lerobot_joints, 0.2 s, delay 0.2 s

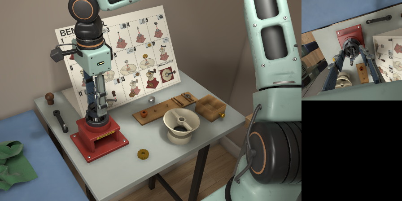R joints -150 -44 -112 102 -45 67 -38, 490 140 152, -1 -1 -100, 100 1 -1, 49. Torso joints 425. Base. Camera -117 405 679, 63 -47 -62, -57 -82 5
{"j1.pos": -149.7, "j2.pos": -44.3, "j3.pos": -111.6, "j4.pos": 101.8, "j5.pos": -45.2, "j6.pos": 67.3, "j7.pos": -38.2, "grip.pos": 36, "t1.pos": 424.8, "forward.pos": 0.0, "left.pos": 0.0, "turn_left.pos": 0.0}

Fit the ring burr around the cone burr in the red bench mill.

{"j1.pos": -149.8, "j2.pos": -44.4, "j3.pos": -111.9, "j4.pos": 102.0, "j5.pos": -45.4, "j6.pos": 66.8, "j7.pos": -38.0, "grip.pos": 32, "t1.pos": 423.4, "forward.pos": -0.2, "left.pos": 0.0, "turn_left.pos": 0.0}
